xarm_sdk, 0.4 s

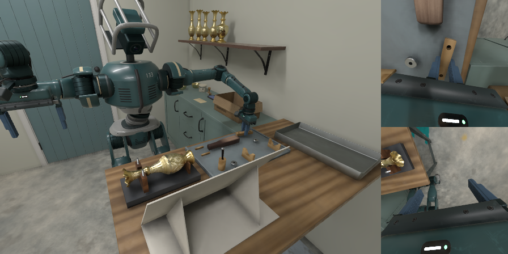R 349 -350 1117, 0 0 -100, 0 -100 0, 110. L 323 541 869, 0 0 -100, -98 19 0, 21. Base. Camera 978 -179 1379, -78 42 -46, 47 88 2
right.set_servo_cartesian([349.3, -349.6, 1117.1, 180.0, 0.0, 0.0])
right.set_gripper_position(850)
left.set_servo_cartesian([323.1, 541.0, 869.0, 179.8, 0.1, -100.8])
left.set_gripper_position(161)
base.move(0.0, 0.0, 0.0)

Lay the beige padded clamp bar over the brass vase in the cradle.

right.set_servo_cartesian([349.1, -349.9, 1117.1, 180.0, 0.0, 0.0])
left.set_servo_cartesian([335.1, 486.1, 933.5, 179.8, -0.2, -112.3])
left.set_gripper_position(1)
